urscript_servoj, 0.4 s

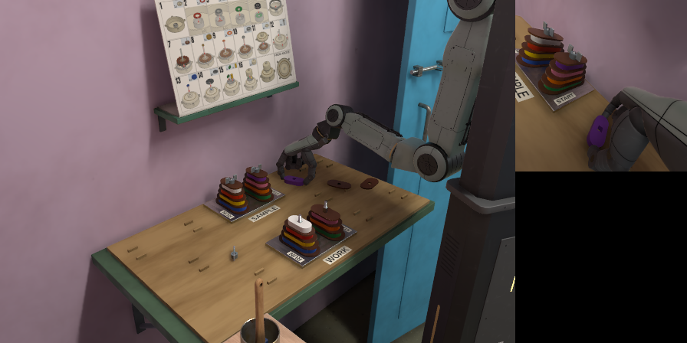R joints -21 -1 100 20 -67 -24, 490 254 27, -7 8 -99, 72 70 1, 40, tips 20 18 143, 19 101 147, 8 53 80, -13 49 71. Torso joints 778. Base. Camera -804 756 777, 85 -25 -46, -29 -96 -2
servoj([-0.3710, -0.0098, 1.7403, 0.3464, -1.1642, -0.4115])
rq_move(167)
set_thumb([0.020, 0.018, 0.143])
set_index([0.019, 0.101, 0.147])
set_middle([0.008, 0.053, 0.080])
set_ring([-0.013, 0.049, 0.071])
set_torso([0.778])
set_base([0.000, 0.000, 0.0000])

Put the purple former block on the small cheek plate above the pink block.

servoj([-0.3749, -0.0111, 1.8056, 0.3352, -1.2244, -0.3843])
rq_move(199)
set_thumb([0.019, 0.022, 0.141])
set_index([0.020, 0.090, 0.146])
set_middle([0.008, 0.054, 0.076])
set_ring([-0.013, 0.050, 0.069])
set_base([0.000, 0.000, -0.0002])
